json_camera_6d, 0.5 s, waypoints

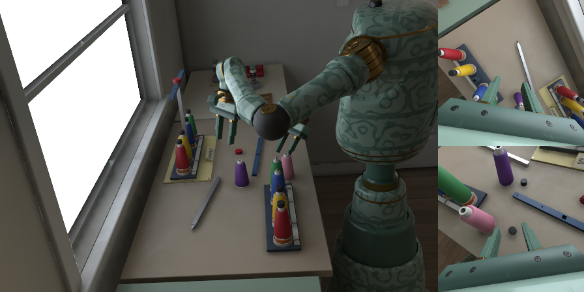R 241 21 1843, -44 90 5, -57 -32 76, 44. L 18 -25 1522, -9 94 33, -67 -30 68, 44. Base. Camera 936, -11 -89 -45
{"right": {"position": [0.241, 0.021, 1.843], "rotation": [-0.692, -0.308, -0.653, -0.570, -0.321, 0.756], "gripper": 0.044}, "left": {"position": [0.018, -0.025, 1.522], "rotation": [-0.741, 0.160, -0.653, -0.666, -0.302, 0.682], "gripper": 0.044}, "base": [0.000, 0.000, 0.000]}

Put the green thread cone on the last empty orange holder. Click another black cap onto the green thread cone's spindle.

{"right": {"position": [0.241, 0.021, 1.843], "rotation": [-0.692, -0.308, -0.652, -0.570, -0.320, 0.756], "gripper": 0.044}, "left": {"position": [0.051, -0.009, 1.721], "rotation": [-0.438, 0.278, -0.855, -0.899, -0.119, 0.422], "gripper": 0.044}, "base": [0.000, 0.000, 0.000]}
